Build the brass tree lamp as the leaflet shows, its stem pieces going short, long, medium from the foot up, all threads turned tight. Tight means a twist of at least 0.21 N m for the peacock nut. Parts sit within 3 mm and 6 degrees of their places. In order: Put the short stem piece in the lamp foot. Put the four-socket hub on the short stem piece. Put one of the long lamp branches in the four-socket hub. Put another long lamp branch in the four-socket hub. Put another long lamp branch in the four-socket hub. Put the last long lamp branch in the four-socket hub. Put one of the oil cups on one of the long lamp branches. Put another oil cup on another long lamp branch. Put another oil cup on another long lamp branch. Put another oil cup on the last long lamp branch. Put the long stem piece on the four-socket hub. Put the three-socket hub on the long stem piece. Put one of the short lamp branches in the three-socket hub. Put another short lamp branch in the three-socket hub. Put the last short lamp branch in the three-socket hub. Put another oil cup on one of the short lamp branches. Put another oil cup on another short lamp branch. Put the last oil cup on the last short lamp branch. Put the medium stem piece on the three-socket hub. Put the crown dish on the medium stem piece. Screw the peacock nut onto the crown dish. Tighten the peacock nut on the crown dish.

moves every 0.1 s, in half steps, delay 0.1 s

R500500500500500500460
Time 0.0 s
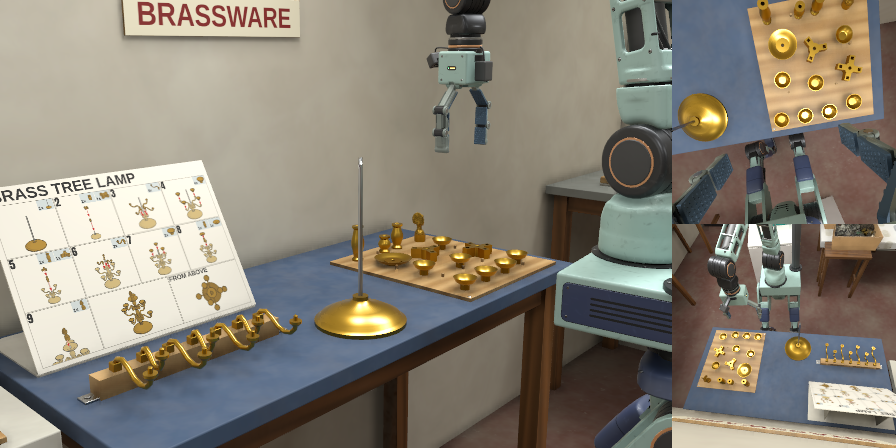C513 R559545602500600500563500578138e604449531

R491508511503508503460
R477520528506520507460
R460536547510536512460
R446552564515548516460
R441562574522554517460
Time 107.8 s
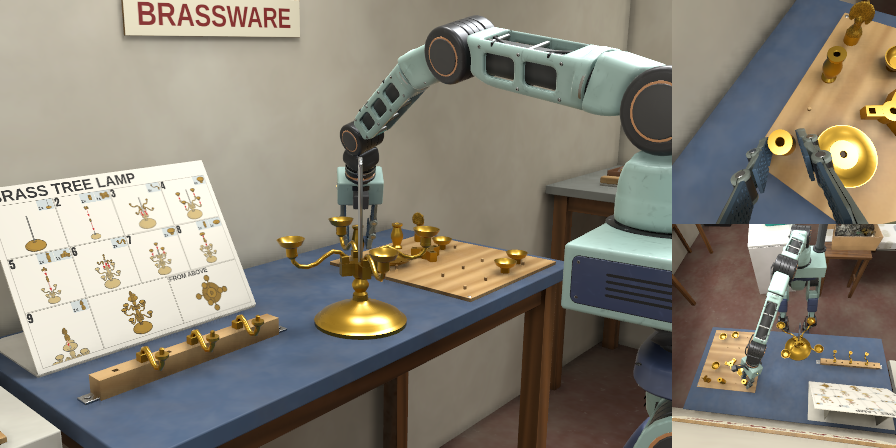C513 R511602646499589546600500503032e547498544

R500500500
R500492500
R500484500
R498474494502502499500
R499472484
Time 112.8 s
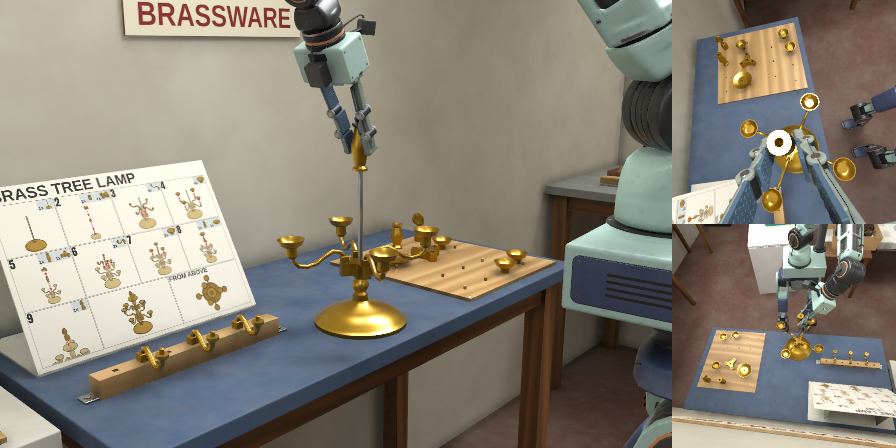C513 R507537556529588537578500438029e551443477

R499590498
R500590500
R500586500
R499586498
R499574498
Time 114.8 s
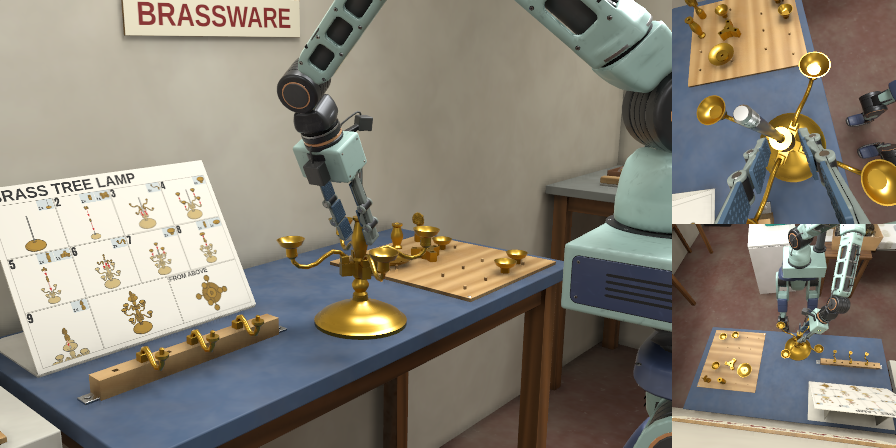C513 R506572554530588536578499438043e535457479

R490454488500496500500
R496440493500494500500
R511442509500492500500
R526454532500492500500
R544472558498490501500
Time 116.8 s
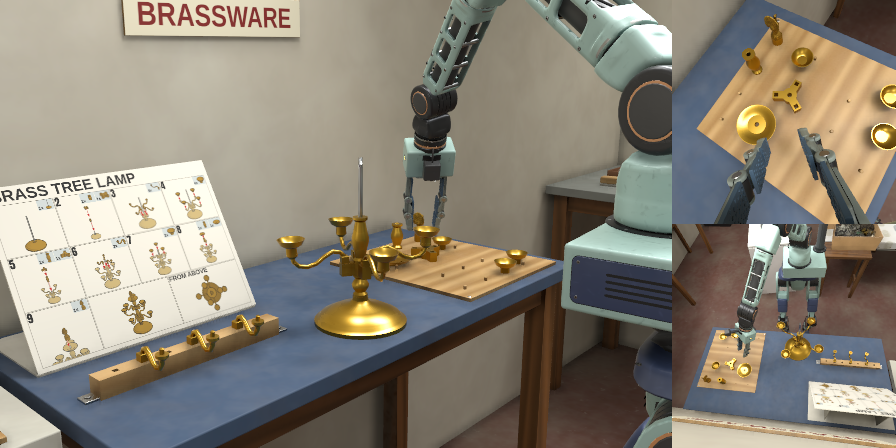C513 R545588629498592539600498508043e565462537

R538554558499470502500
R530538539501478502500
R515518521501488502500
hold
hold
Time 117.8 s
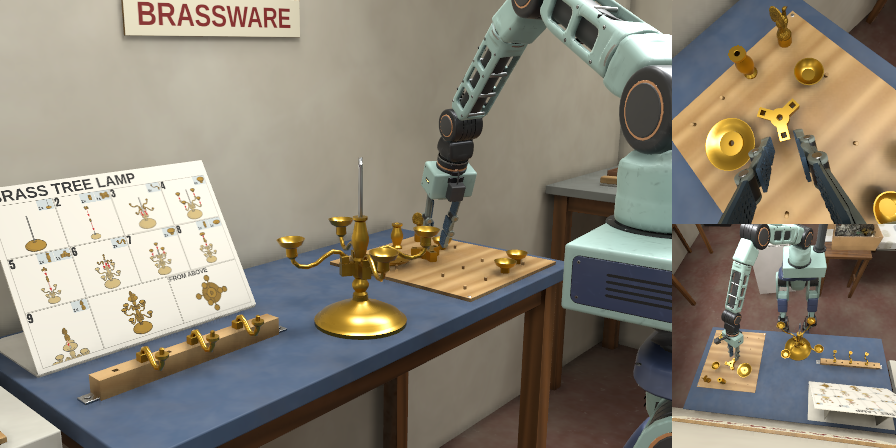C513 R553601641490593536596500528030e582476553

R497536511
R498522507
hold
hold
hold
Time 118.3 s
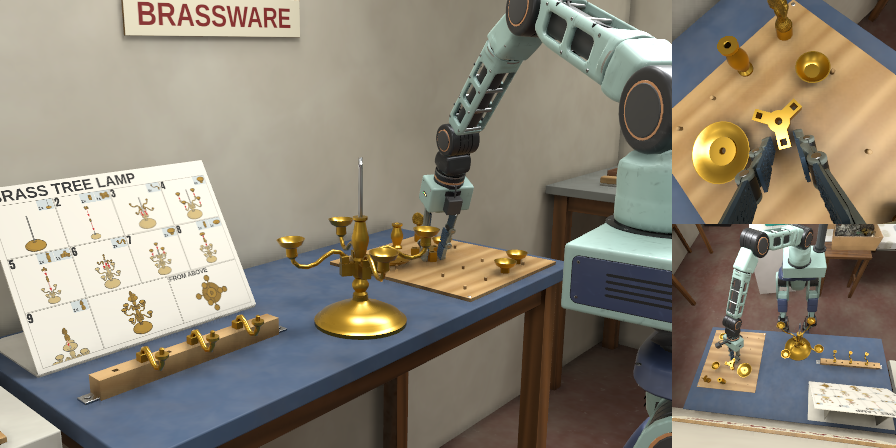C513 R553608643490593536596500528030e581482556

R500500500500500500477
hold
hold
hold
hold
hold
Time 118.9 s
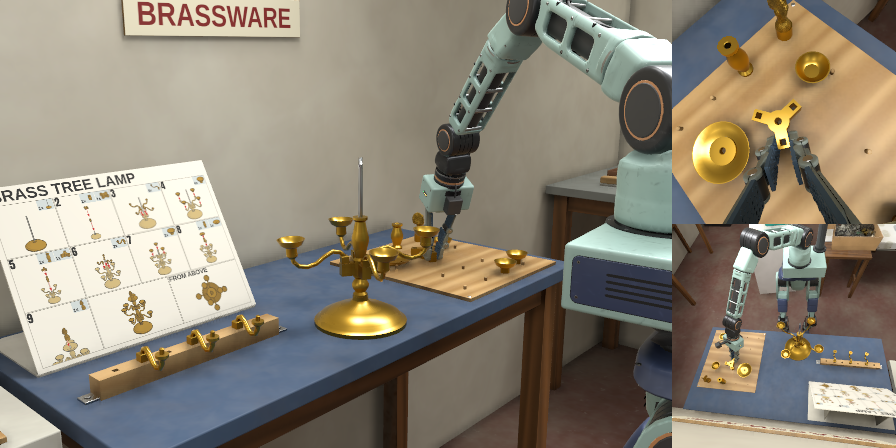C513 R553608643490593536596500528016e581482556

R500496500
R500488500
R498476499500496500500
R495468491500488500500
R492460479502476499500
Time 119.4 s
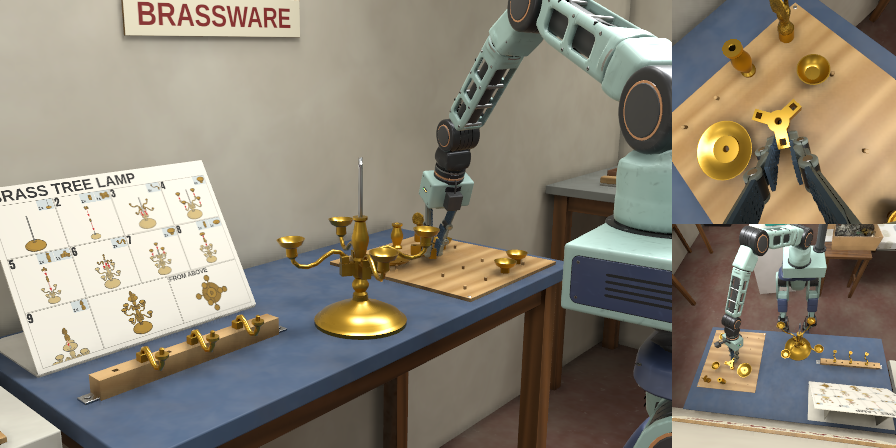C513 R552605642489593535595500530016e581481556

R489450470502466499500
R484440459500456500500
R480430446500444500500
R475422437500434500500
R472418433499432502500
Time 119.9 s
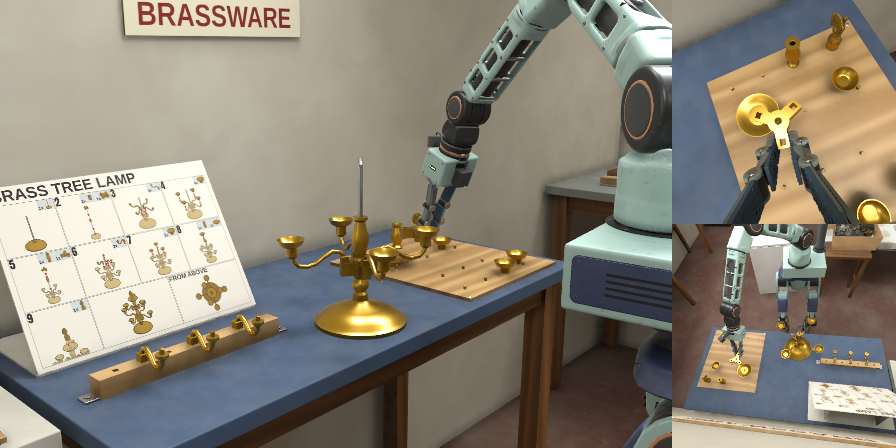C513 R548590631477593529576499565016e594469552

R472418433499432502500e578474483
R472420435500432500500e564482485
R468422434500432500500e548486486
R465424433498432501500
R465424433499434502500
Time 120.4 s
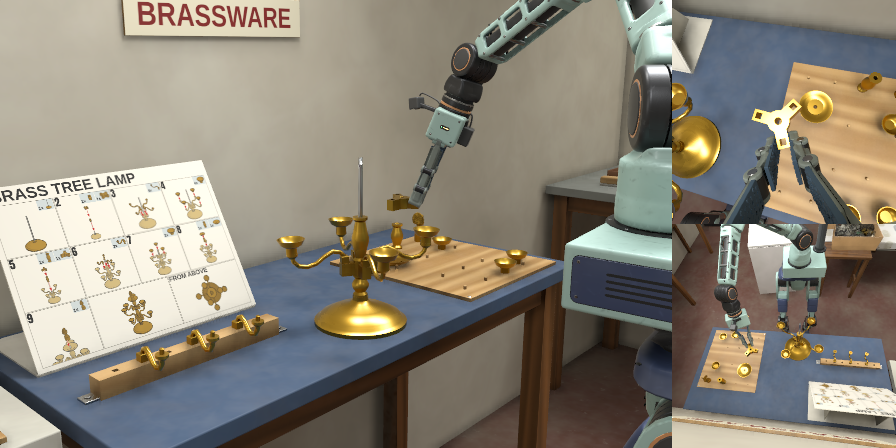C513 R540568614464593509523500597016e611461547

R465424431499432502500
R464426429499432502500
R462430428498432501500
R460432428498432501500
R457436427498432501500
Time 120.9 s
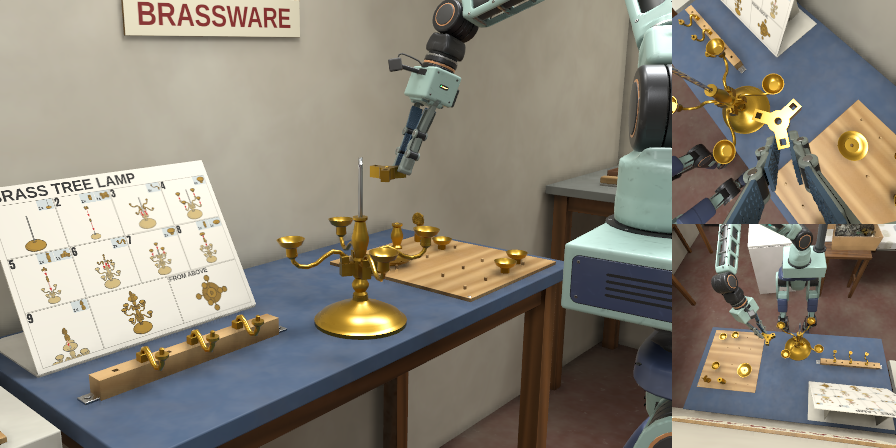C513 R530549596466593485462500592016e613460545

R456442421499432502500
R455450419499434502500
R455454419498434501500
R453464420498436501500
R460476428498444501500e455514509
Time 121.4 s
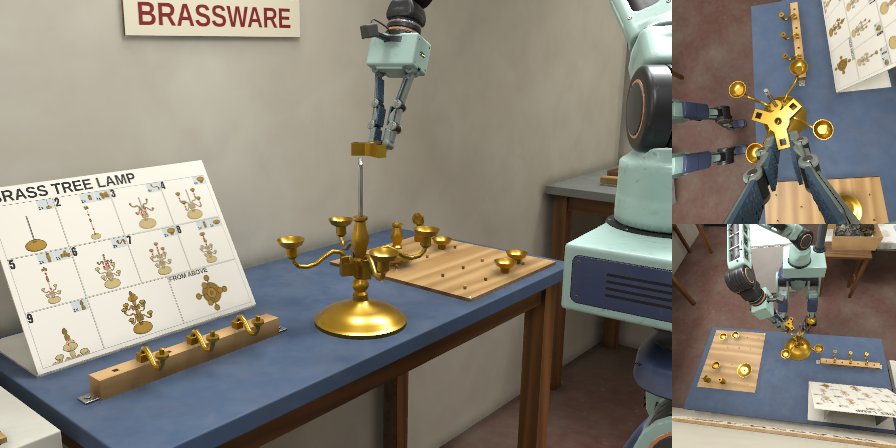C513 R517534573483593466412500547016e600460546

R471486446498458501500
R481494464498472501500
R491496484
hold
hold
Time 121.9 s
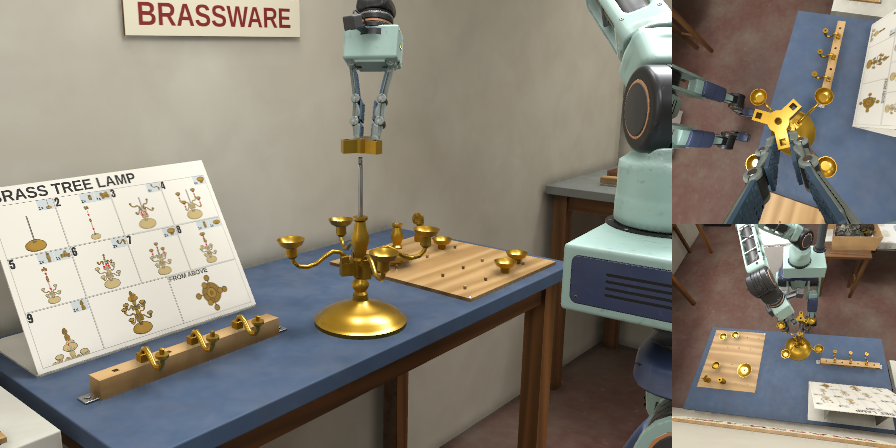C513 R512532564491592463403501526016e594462547

hold
R498500501
R497502503498500501500
R495504504
R495506504
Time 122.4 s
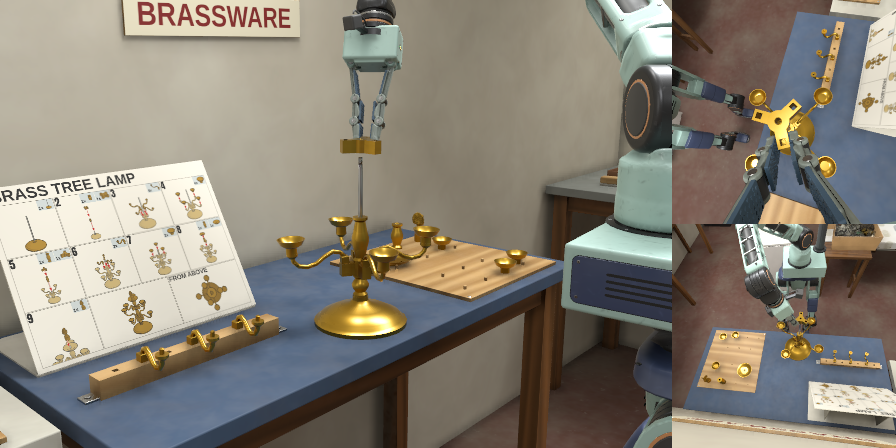C513 R511533565490592463403500526016e594462547

R497506503
R499508502
R499508502
R501506502
R500504500
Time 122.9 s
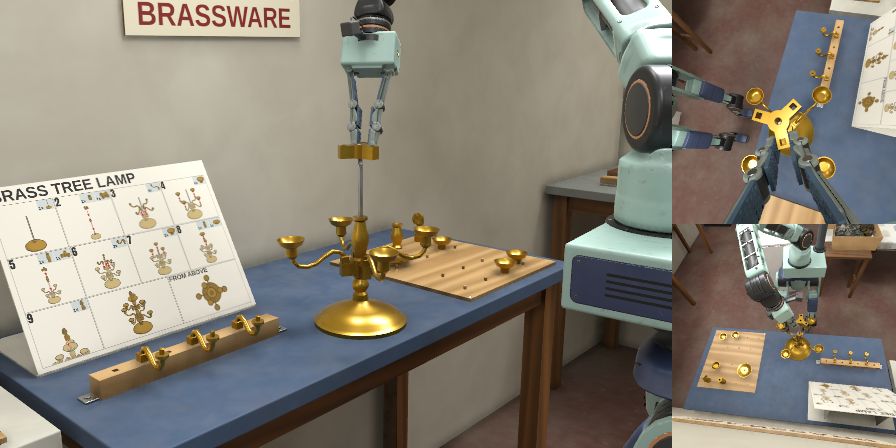C513 R511535566490592462403500526016e593464548

R500506500
R500508500
R500508500
R500506500
hold
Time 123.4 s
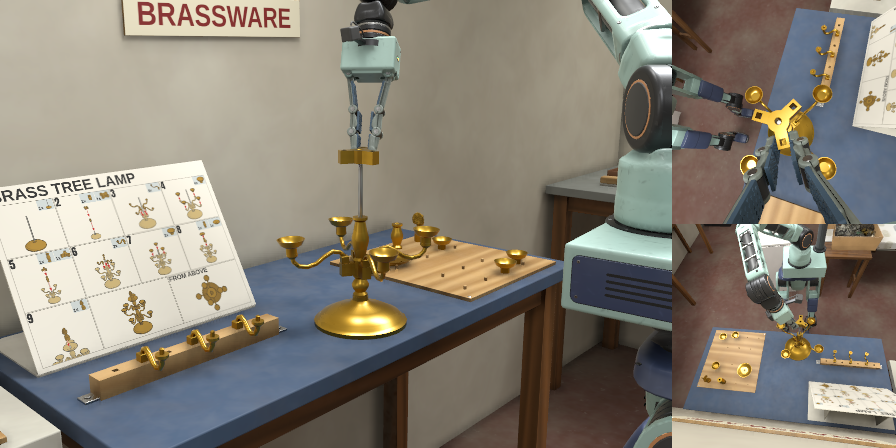C513 R511537566490592462403500526016e593464549

hold
hold
R500508500
R500532500
R500558500
R500576500
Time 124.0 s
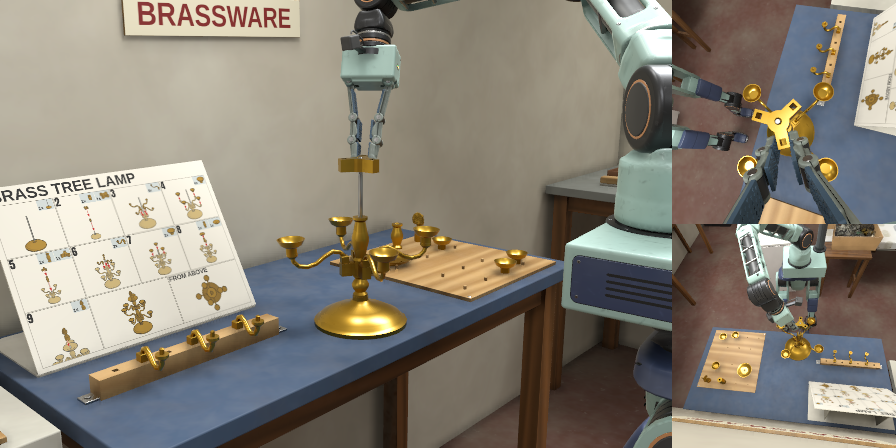C513 R511545566490592462403501526016e593467550

R500578500
R499564498
R499544498
R500526500
R500514500
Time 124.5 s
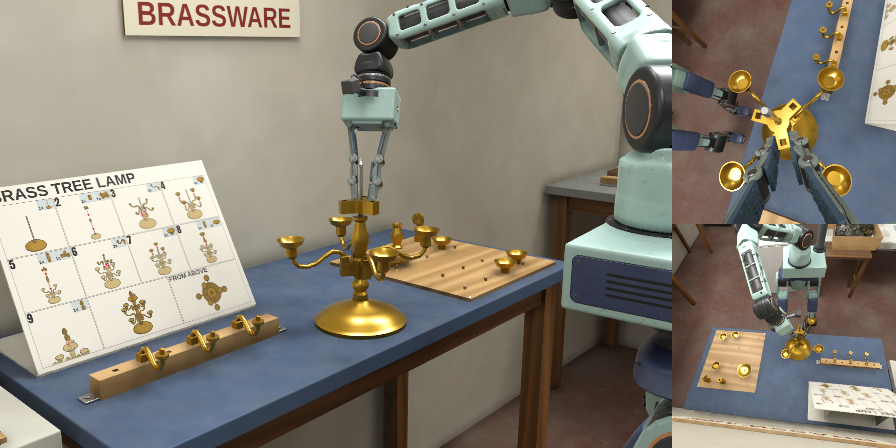C513 R511560565490592462403500526016e593472553

hold
hold
R499500498500500500514
hold
hold
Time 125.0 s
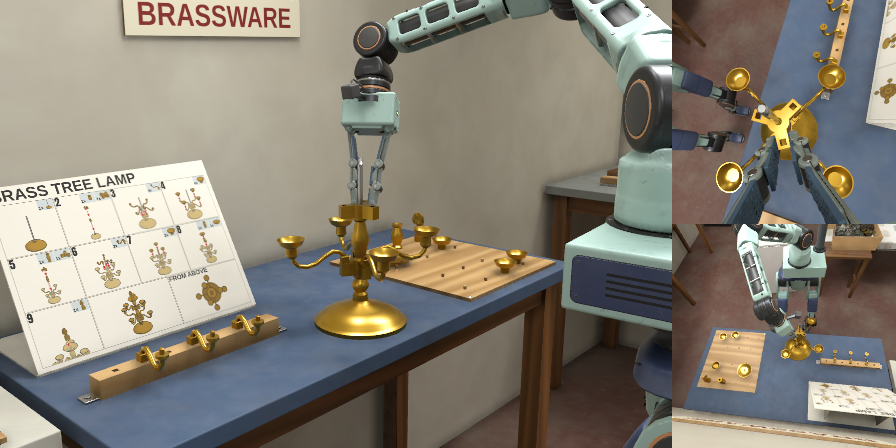C513 R510561565490592463403500526018e593472554

hold
R501500502
R502490506
R503478510
R504468513
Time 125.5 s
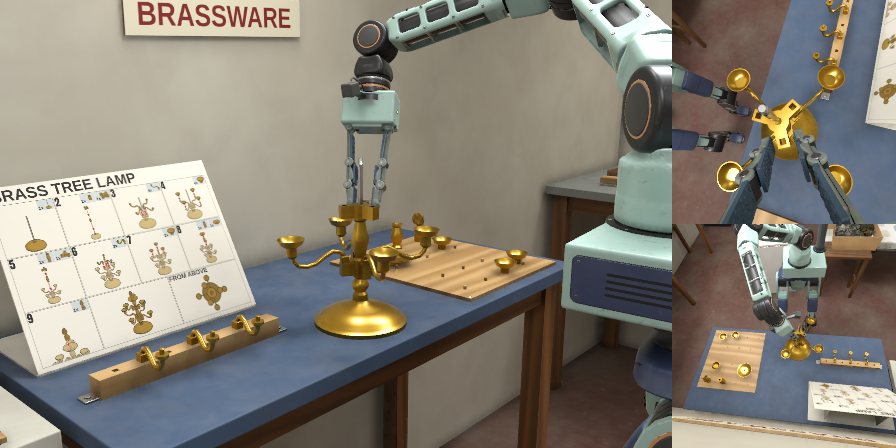C513 R511559566490592463403500526030e593472554

R502464514
R490468515500510500500
R470476513502522499500
R446482514504536499500
R426486512506546498500
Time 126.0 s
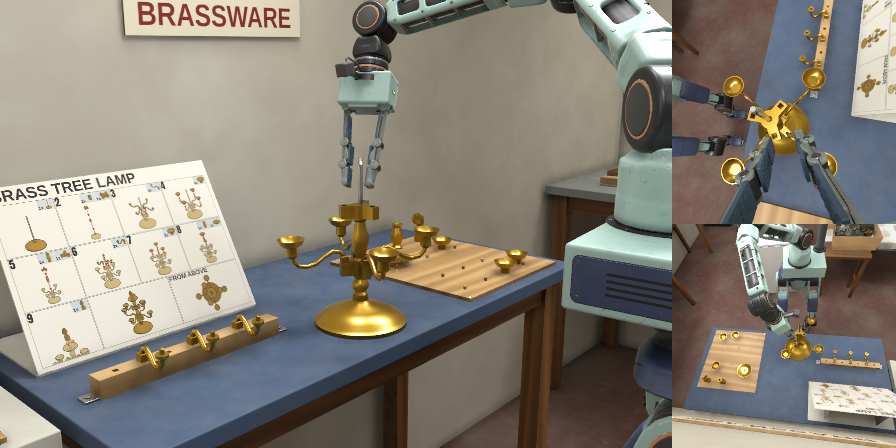C513 R507551570487593465407500537030e592470552

R409494504505556496500
R399504497507562496500
R399518484507564496500
R405528474507566496500e439488470
R415538461505566494500
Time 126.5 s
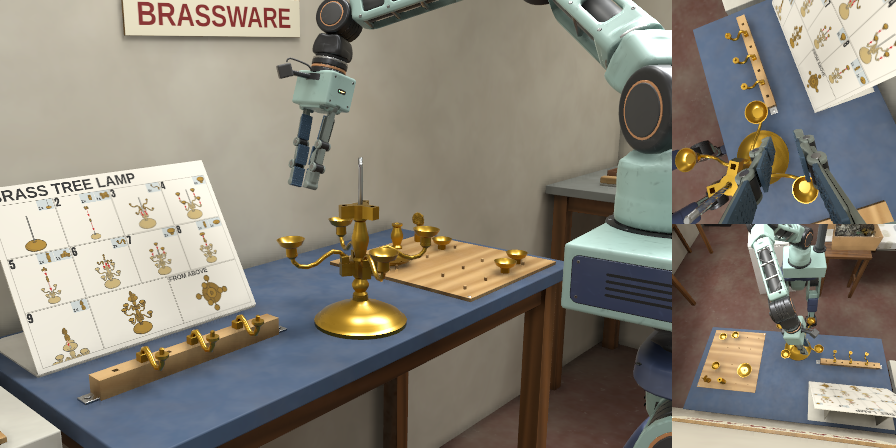C513 R479554569475595482445501583030e574466545

R423548452505564494500
R435556442504566493500
R446560439502566493500
R458566435500566494500
R467568432500564494500
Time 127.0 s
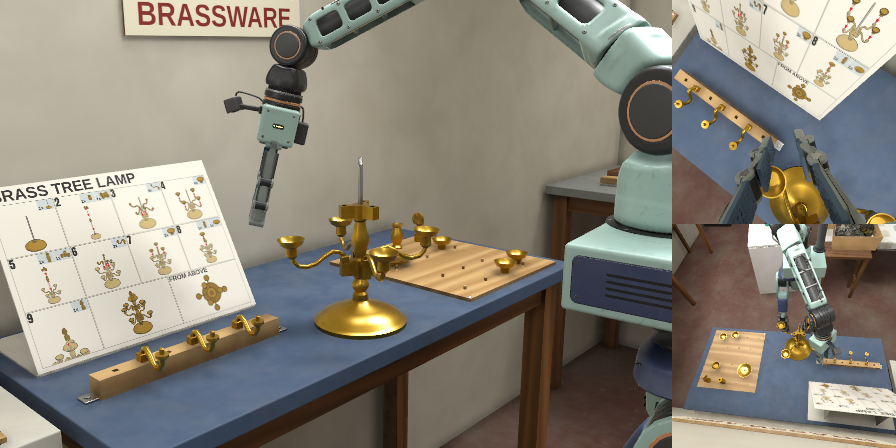C513 R463567555477597497496502600030e559464535

R475568430500564492500
R483570428500566492500
R488570433498564492500
R494566439496560495500
R500554452497548497500
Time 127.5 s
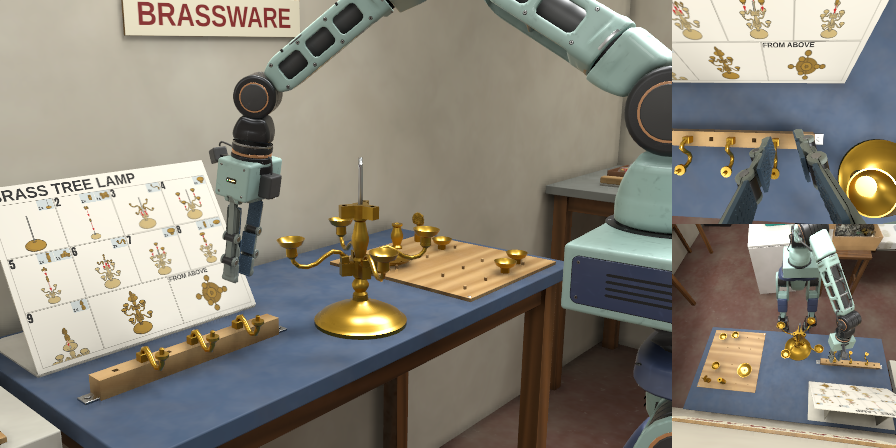C513 R458586537486599508553501585030e541466518

R502538466499534496500
R503520482499520498500
R502508493e499504502
Re505500509
hold
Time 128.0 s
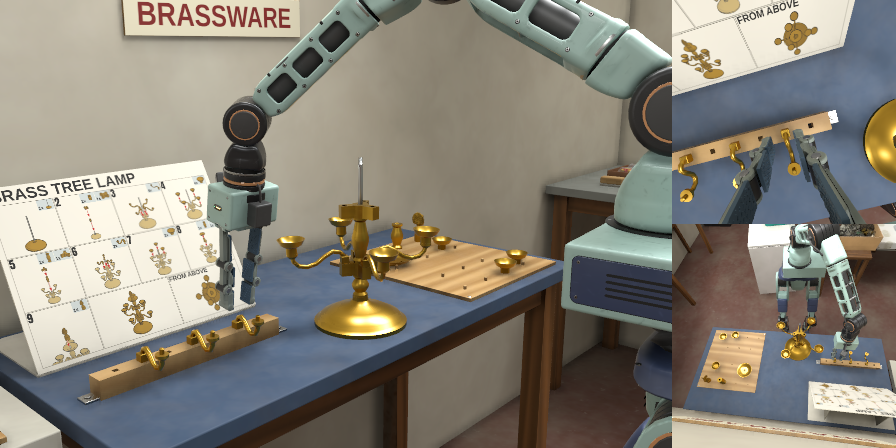C513 R458593531490599510570500571030e534470511

R498500499498498501497
R499516502
R498536507499500498500
R498544507
R497538503
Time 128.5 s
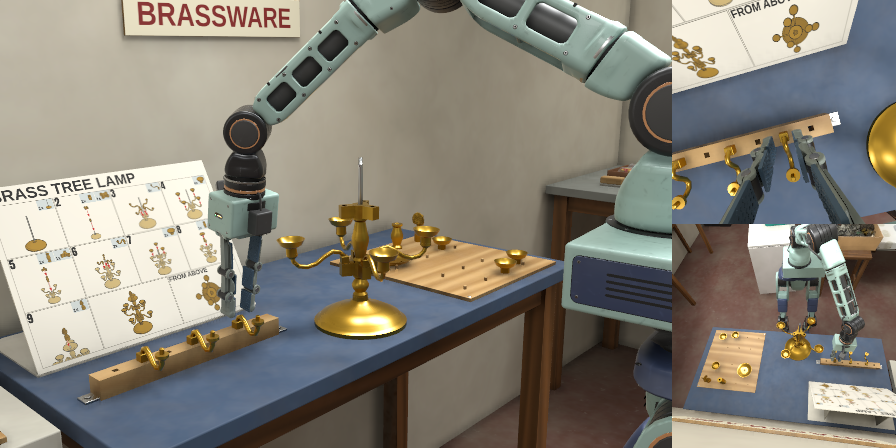C513 R458598531491599509570500572027e533472513

R496522501
R498508501
hold
hold
R500500500500498500473
hold
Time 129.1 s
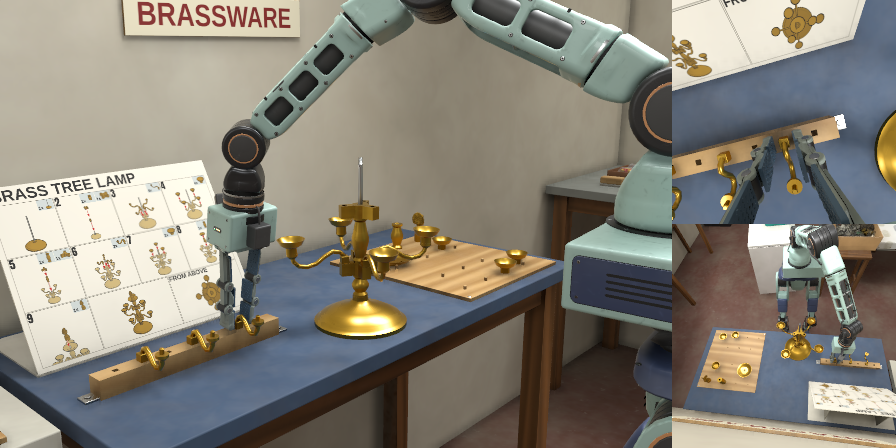C513 R457602532490599509570500572027e531476513

R500500500500500500500
hold
hold
hold
R500496500
R502484499
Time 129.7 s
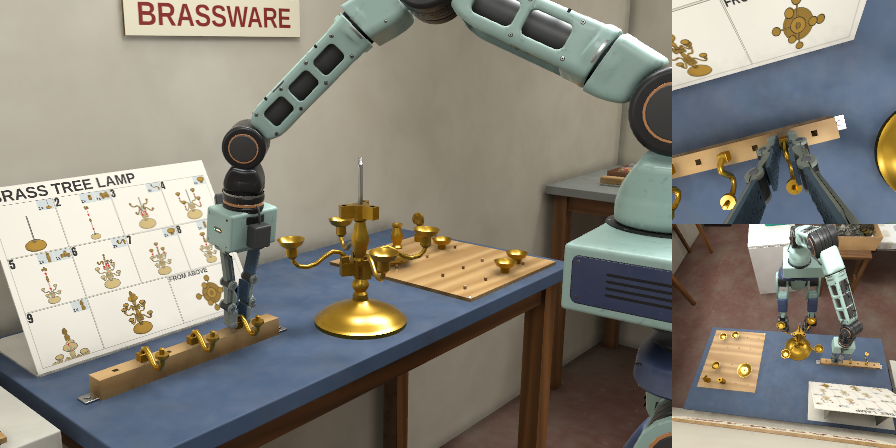C513 R457602532490599509569500572013e531476513

R502472499
R502466499
R501462502500492500500
R496450507500476500500
R494436516499458498500
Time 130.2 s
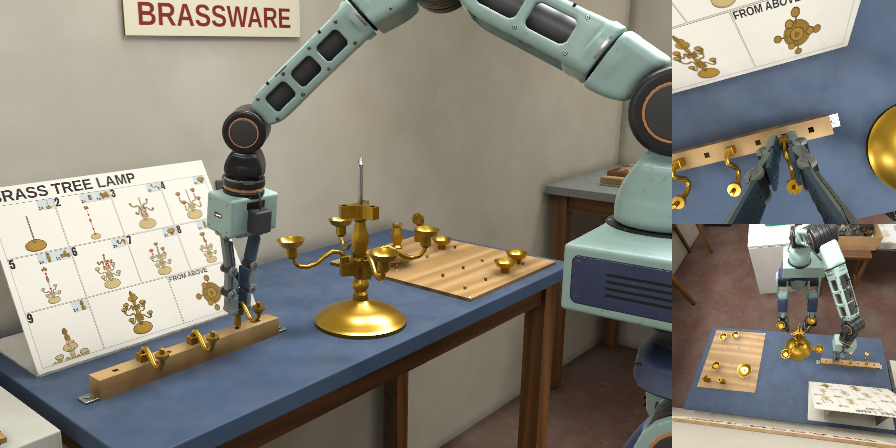C513 R458595532490599509568500574013e534472513

R494424529499442498500
R497418538498434499500
R506416548498432499500
R518420553499432498500
R530426558500430500500
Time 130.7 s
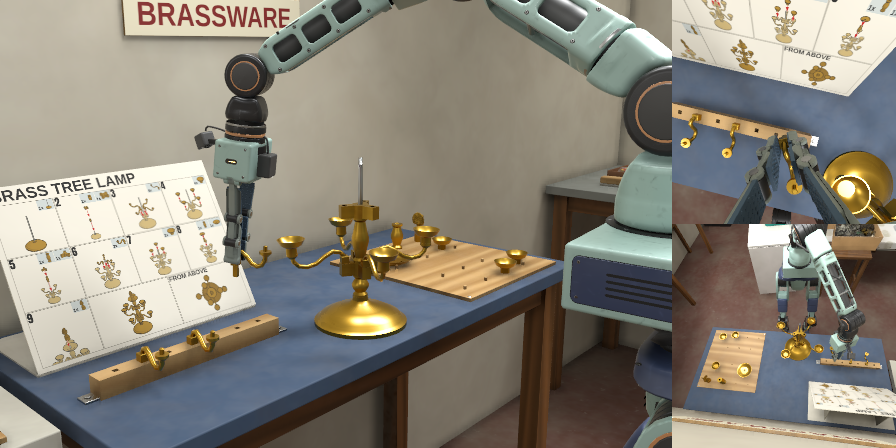C513 R458573542488599501516501599013e546466524

R541432561500428500500
R556442561499430498500
R568448559501430498500e559492543
R577458556501430498500
R587466553501430498500
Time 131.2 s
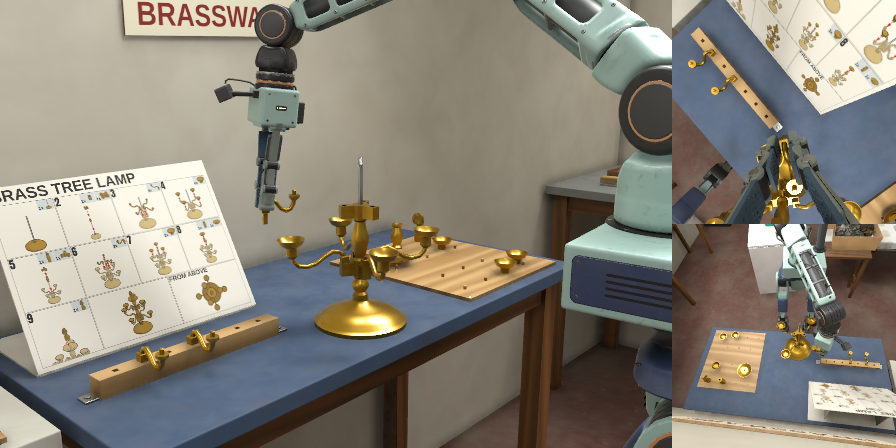C513 R470557556490599494458501591013e558464534

R592474544499432498500
R600478533499432498500
R602482522502434499500
R592484506501442498500
R571488493501454498500
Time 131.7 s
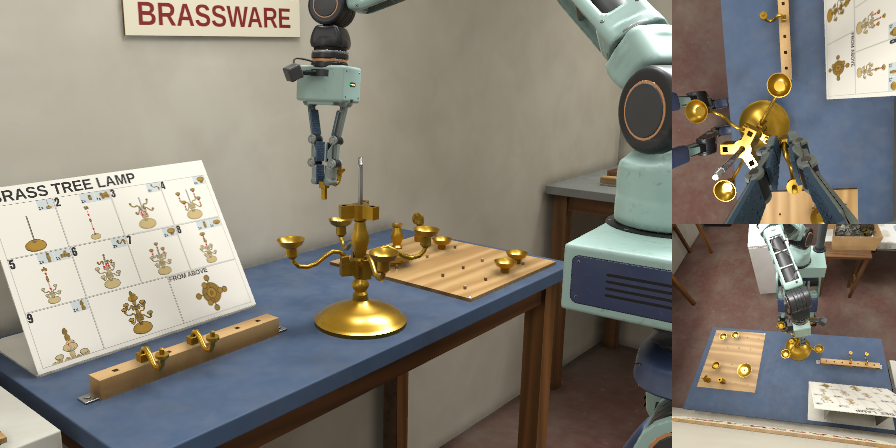C513 R496550567494599490412500548013e578458540

R543492489499470498500
R519496492
hold
hold
R500500500500500500500
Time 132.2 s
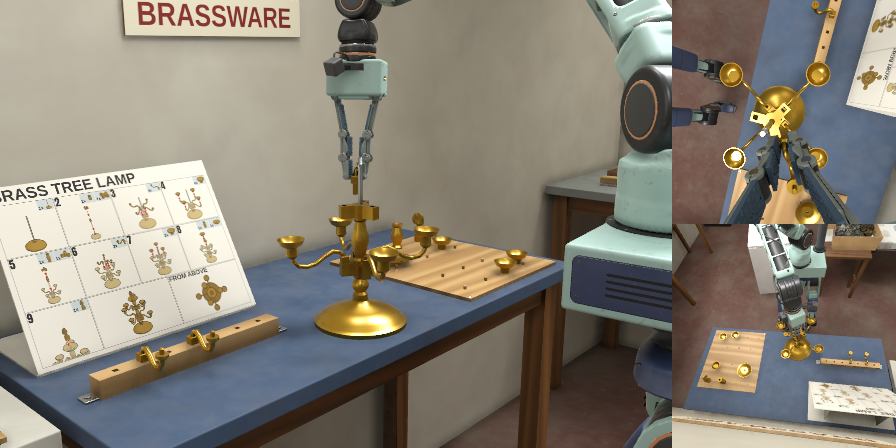C513 R506548565497599489403500526013e586454539

R502500501
R504502501
R508504498
R510504497
R512502497
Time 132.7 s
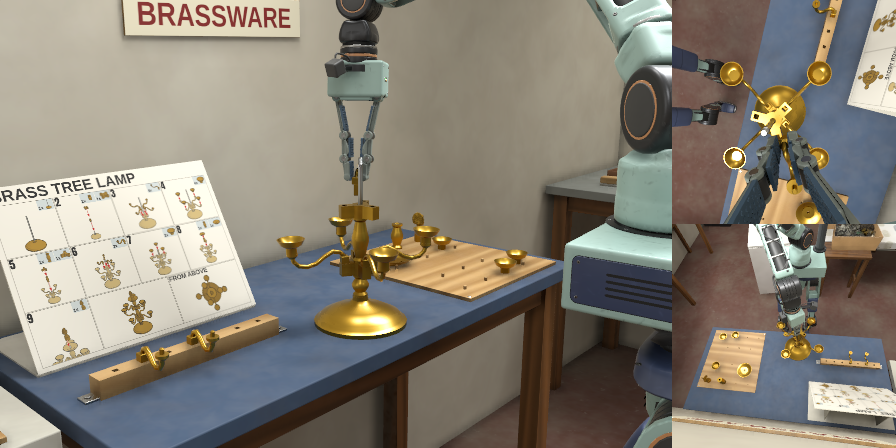C513 R507549565497599489403500526013e587454539

R510504499502500499500
R508506500
R506508498
R504508499
R502508499
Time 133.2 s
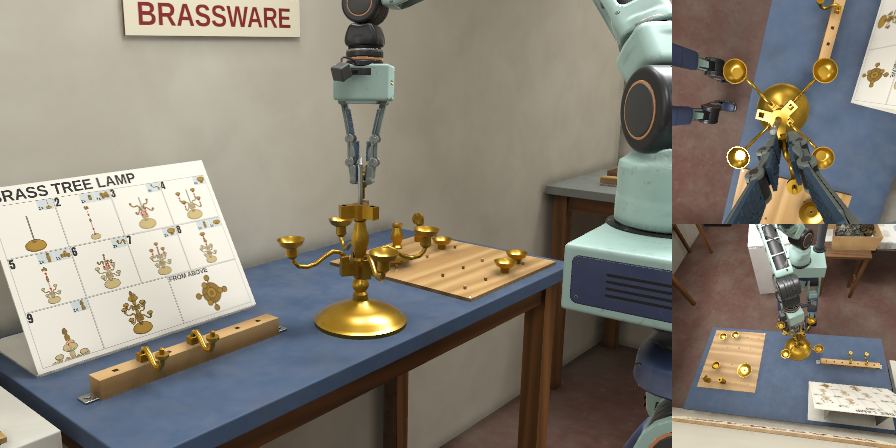C513 R510550564497599490403500526013e588453538

R502508499
R500508500
R500508500
R500510500
R500510500
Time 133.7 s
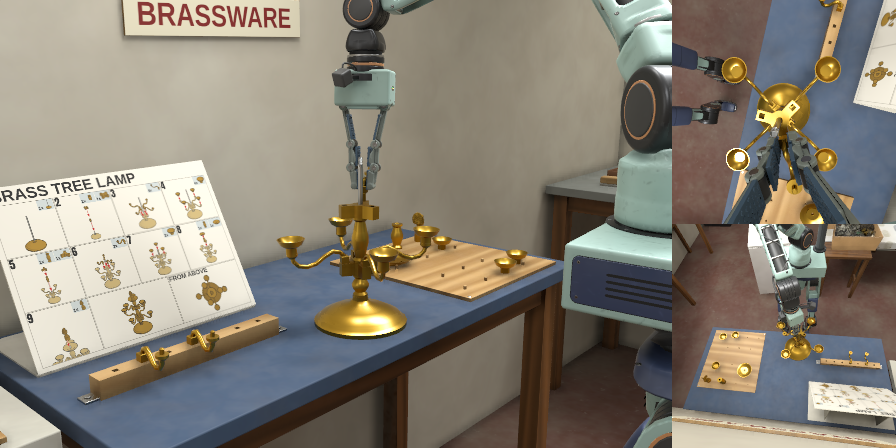C513 R510552564498599490403500526013e588453539

R500510500
R500510500
R500510500
R500510500
hold
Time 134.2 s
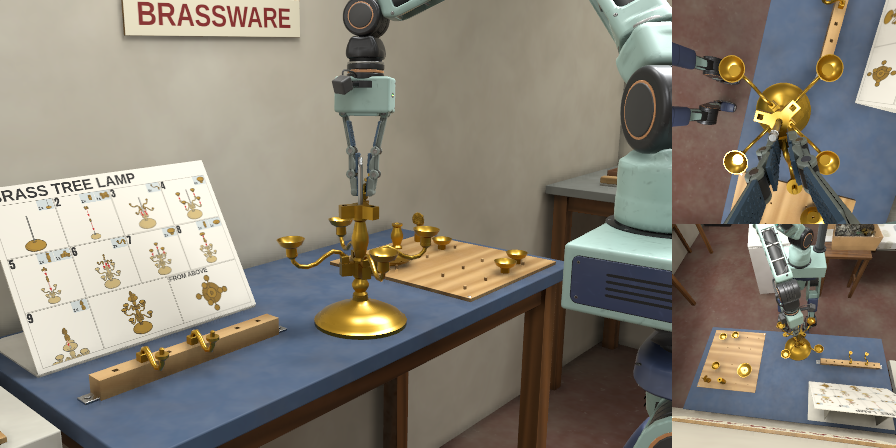C513 R510555564498599490403500526013e588454539

hold
R500502500500498500514
hold
hold
hold
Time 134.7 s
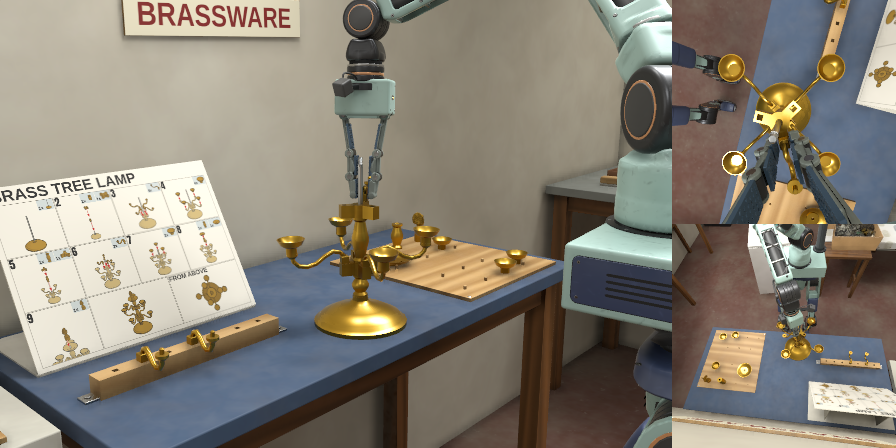C513 R510556564498599490403500525023e588455540

R500498500
R501478502
R499456504500502500500
R491454513500508500500
R477470521500518500500
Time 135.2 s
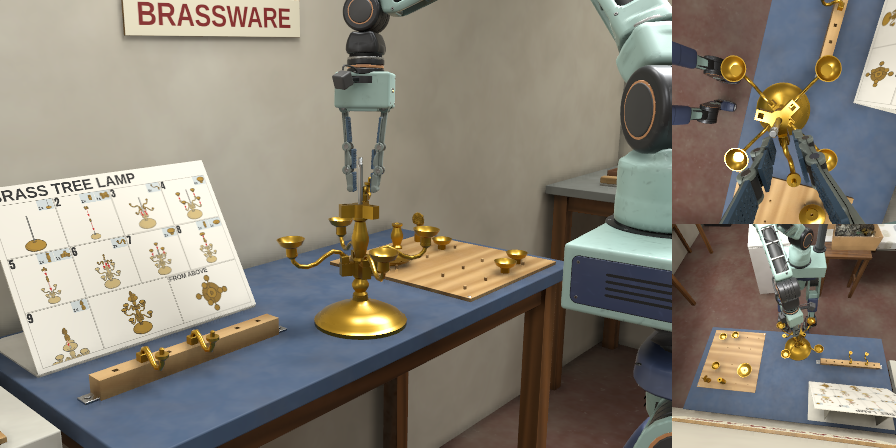C513 R510550565497599490404500526027e588453538

R459486529500528500500
R440494528500538500500
R419510514498548501500
R400526494498558501500
R397542468501562502500
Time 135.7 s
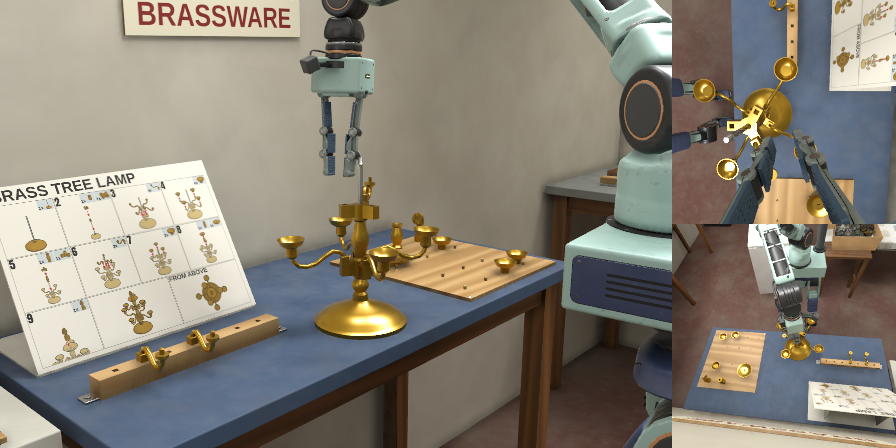C513 R497548571495599490415501553027e578458539

R404550445501564502500
R419554430501566502500
R425560422501568502500e444506467
R431562416501568504500e447504462
R439560414501568504500e445504454
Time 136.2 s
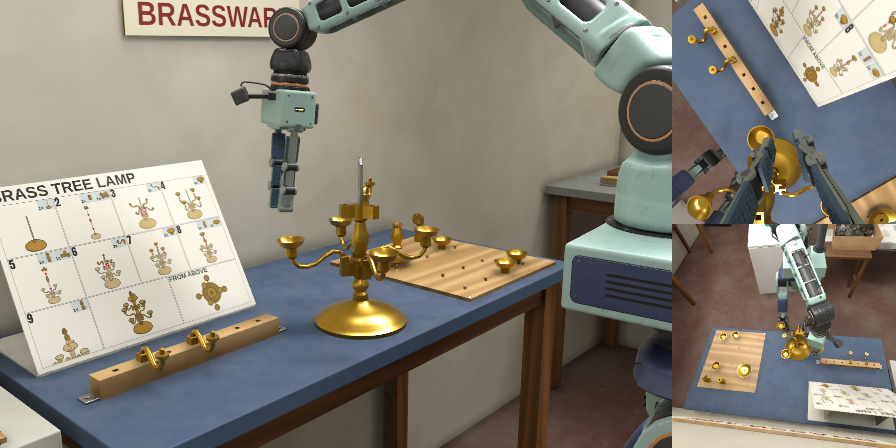C513 R473562556490599494460501592027e558463534

R442560411501568502500
R444560410501568502500
R446562410501568504500
R446562410501570504500
R449562419501566502500
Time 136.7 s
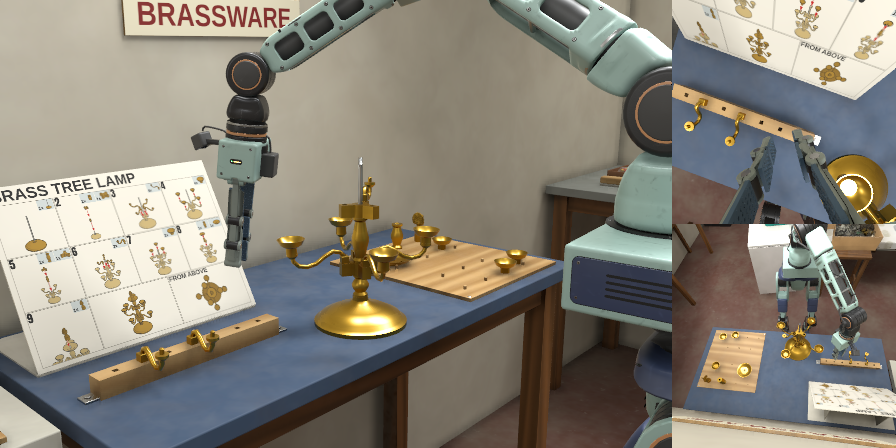C513 R456578533488599503522500598027e541466518

R449560426501564502500
R456550442501552502500
R466536462501538502500
R481520485501520502500
hold
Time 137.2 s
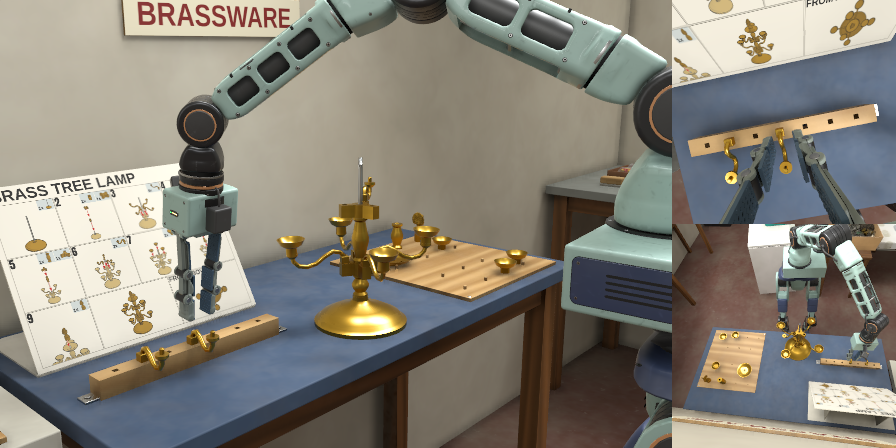C513 R444593516491599510567499574027e526477502

hold
hold
hold
R499520502498500501500
R495538506
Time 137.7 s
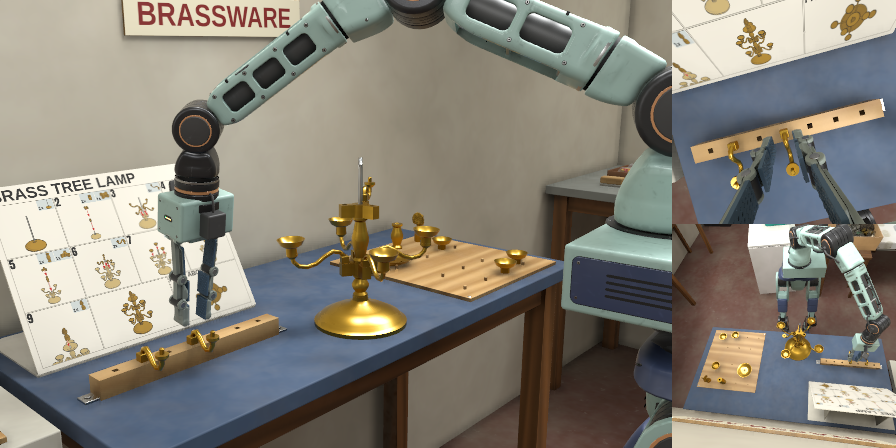C513 R443594515490599510569500572027e525479501

R495544506
R495534504
R498520501
R500506500
hold
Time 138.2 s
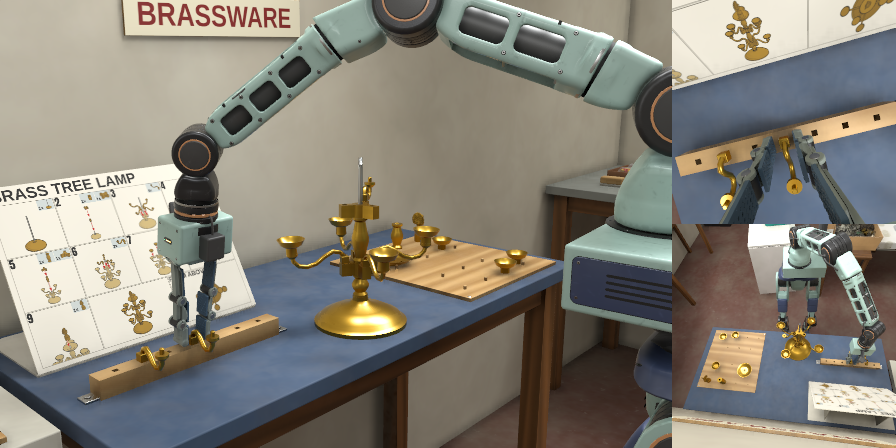C513 R442603516490599509569500572027e523484502

hold
R500500500500500500473
hold
hold
hold
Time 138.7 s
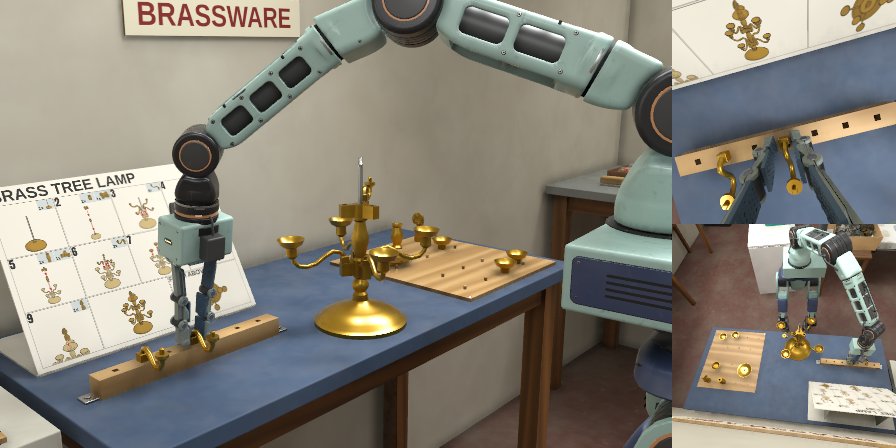C513 R442602516490599509569500572017e523484502

hold
hold
R500498500
R500486500
R500474500
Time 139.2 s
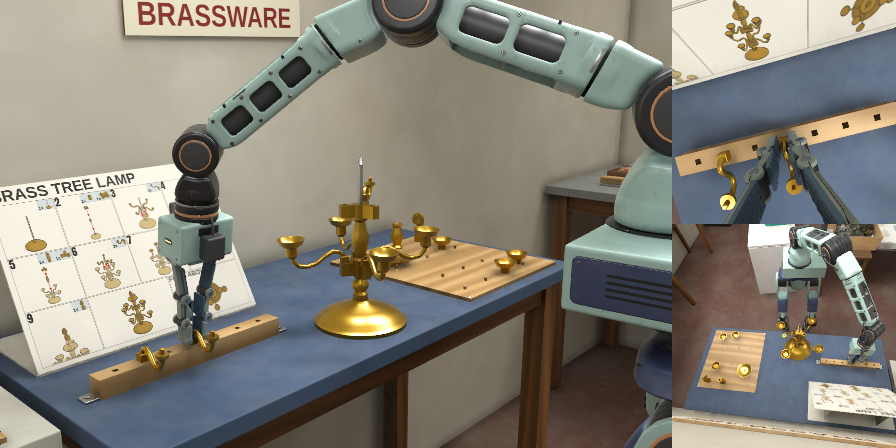C513 R442602516490599509569500572013e523484502

R500468500
R502468501500502500500
R514466506500514500500
R527462515500530500500
R542454527499544498500e524454503
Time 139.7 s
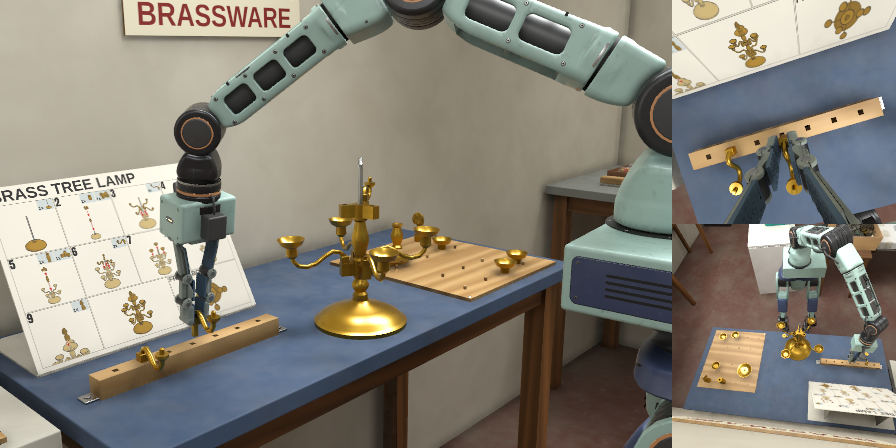C513 R445592517491599510577500564013e526476501

R552450535499554498500
R559446539498560499500
R563444538498562499500
R564444539499564498500
R562444540499564498500
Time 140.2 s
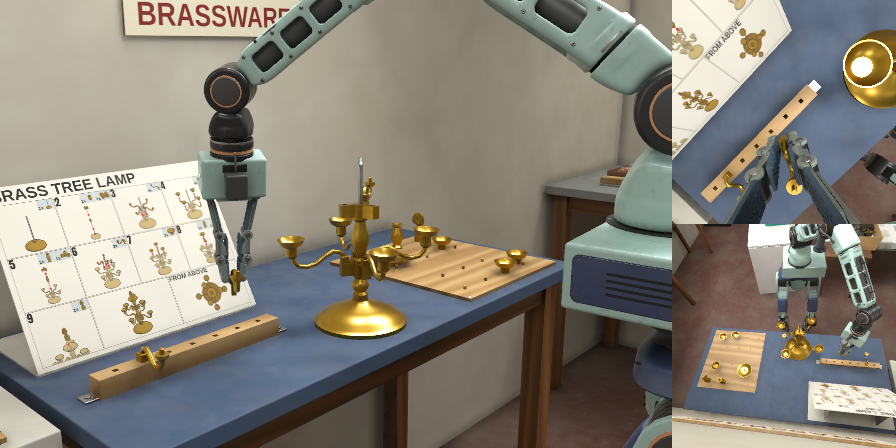C513 R461578527498599512599501514013e536461500

R559446539498564499500
R561446538498566499500
R561448536499564498500
R559448537499564498500
R559450537498564499500
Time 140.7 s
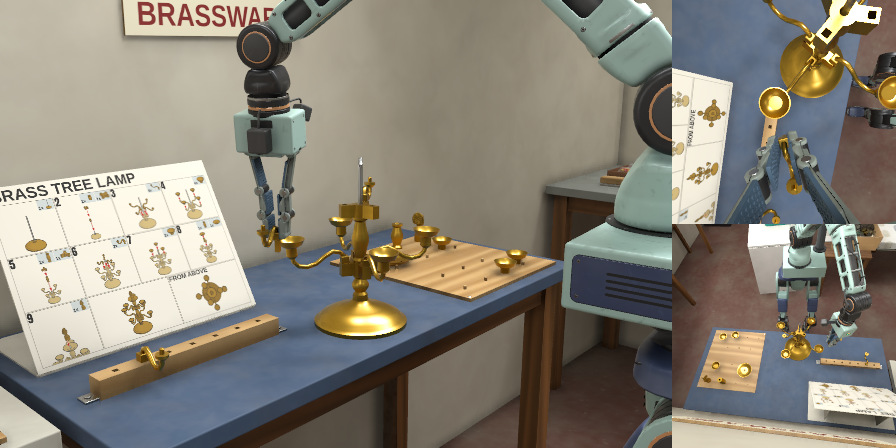C513 R477563537505599511590500456013e545451499

R561452538498566499500
R561454536500564500500
R559458537500562500500
R558464535498560501500
R554470534498556501500
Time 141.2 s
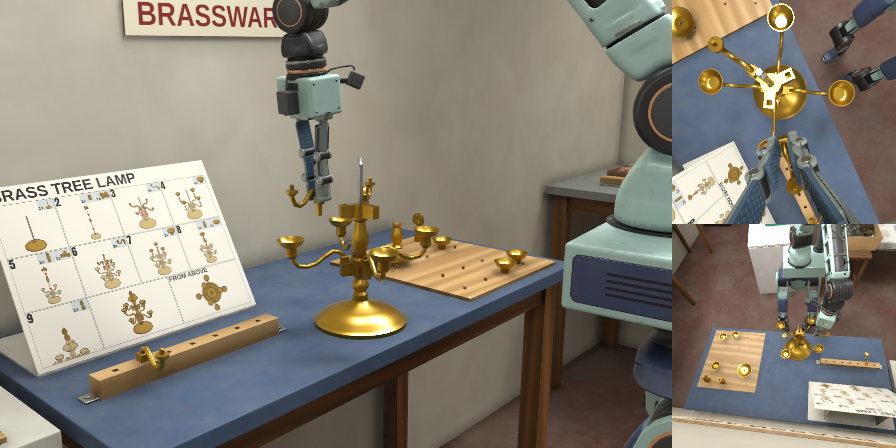C513 R493552547509599505549500413013e554444498

R543480527499544498500
R530488518499530498500
R515496508500514500500
R503498503500504500500
hold
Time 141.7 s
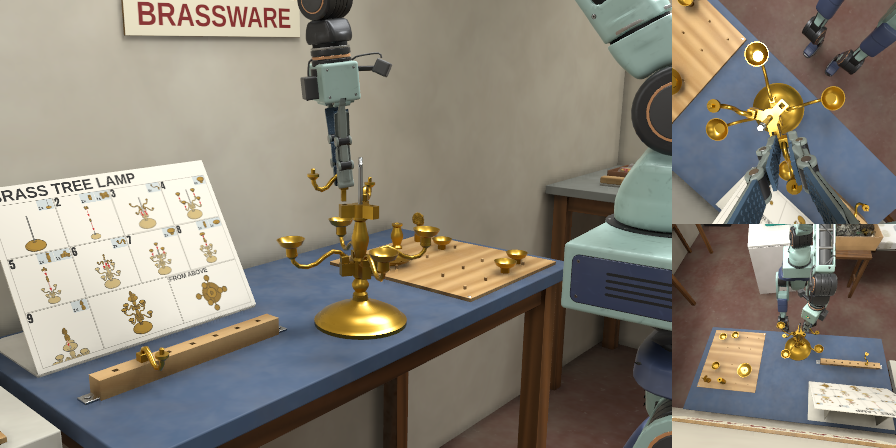C513 R501548551510599502526499403013e557442498

hold
hold
hold
R501502502
R502502506
R501502510502500501500
